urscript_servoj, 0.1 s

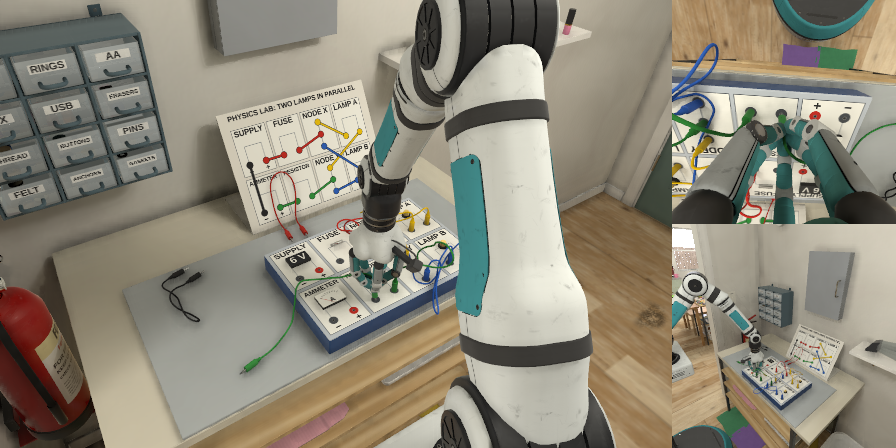R joints 21 33 114 0 34 -63, 508 -172 106, 0 0 -100, 75 66 0, 2, tips 0 -8 146, 12 -4 148, 5 7 147, -5 8 147, -8 -3 147. Torso joints 729. Base. Camera -35 255 811, 66 -41 -63, -52 -85 1
servoj([0.3692, 0.5676, 1.9866, -0.0002, 0.5862, -1.0923])
rq_move(252)
set_thumb([0.000, -0.008, 0.146])
set_index([0.012, -0.004, 0.148])
set_middle([0.005, 0.007, 0.147])
set_ring([-0.005, 0.008, 0.147])
set_little([-0.008, -0.003, 0.147])
set_torso([0.729])
set_base([0.000, 0.000, 0.0000])

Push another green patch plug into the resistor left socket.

servoj([0.3760, 0.5724, 1.9942, -0.0033, 0.5753, -1.0968])
rq_move(254)
set_thumb([0.000, 0.000, 0.141])
set_index([0.006, -0.002, 0.145])
set_middle([-0.002, -0.003, 0.139])
set_ring([0.000, -0.001, 0.142])
set_little([-0.001, 0.000, 0.142])
set_base([0.000, 0.000, -0.0003])
